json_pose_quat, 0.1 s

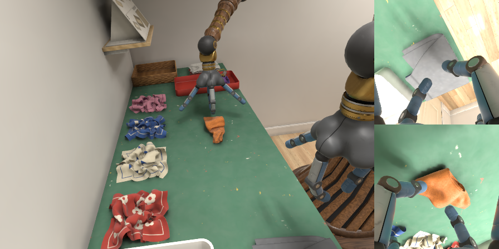R 655 -124 86, 1 24 -97, 4 97 24, 57, tips 0 -38 179, 146 0 158, 0 38 179, -143 0 160. L 502 555 238, 0 0 -100, -97 -24 0, 35, tips 0 27 179, 146 0 157, 0 -27 179, -146 0 158. Base. Camera 788 893 644, -1 -85 -52, -99 7 -10
{"right": {"position": [0.655, -0.124, 0.086], "rotation": [0.003, 0.022, 0.993, 0.119], "gripper": 0.057, "thumb": [0.000, -0.038, 0.179], "index": [0.146, 0.000, 0.158], "middle": [0.000, 0.038, 0.179], "ring": [-0.143, 0.000, 0.160]}, "left": {"position": [0.502, 0.555, 0.238], "rotation": [0.000, 0.789, -0.615, 0.000], "gripper": 0.035, "thumb": [0.000, 0.027, 0.179], "index": [0.146, 0.000, 0.157], "middle": [0.000, -0.027, 0.179], "ring": [-0.146, 0.000, 0.158]}, "base": [0.000, 0.000, 0.000]}

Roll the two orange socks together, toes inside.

{"right": {"position": [0.651, -0.120, 0.073], "rotation": [0.005, 0.048, 0.992, 0.114], "gripper": 0.061, "thumb": [0.000, -0.041, 0.179], "index": [0.145, 0.000, 0.158], "middle": [0.000, 0.040, 0.179], "ring": [-0.147, 0.000, 0.157]}, "left": {"index": [0.146, 0.000, 0.158]}}
